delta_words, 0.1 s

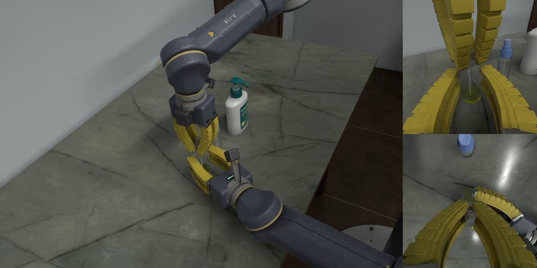R -69 554 580, 0 100 0, 86 0 -50, 4. L -70 592 583, -56 7 83, 83 0 56, 36. Camera 1410, -8 66 75, 99 12 0

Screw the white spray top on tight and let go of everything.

R right 0 cw 1 open 24 L right 0 ccw 1 close 34
